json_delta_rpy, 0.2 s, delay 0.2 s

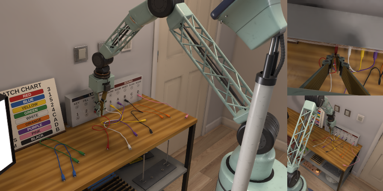R 867 162 67, 12 0 -99, -1 -100 0, 9. Camera -284 1011 849, 62 -66 -43, -71 -70 4

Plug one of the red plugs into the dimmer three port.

{"arm": {"position": {"x": 5.1, "y": 0.2, "z": 0.0}}}
